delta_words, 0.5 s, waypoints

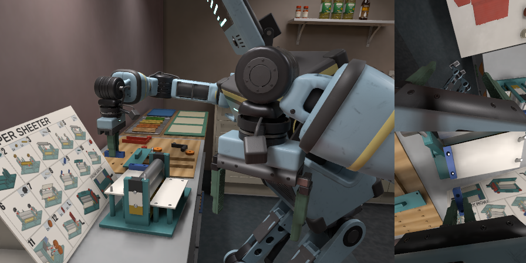R -263 321 854, 1 100 0, -13 1 -99, 15. L 93 232 362, 0 100 0, -85 1 52, 110. Base. Camera 471, 1 27 96, 100 -3 0

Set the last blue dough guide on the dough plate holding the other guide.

R right 40 down 13 near 115 cw 2 close 5 L right 0 B500500500
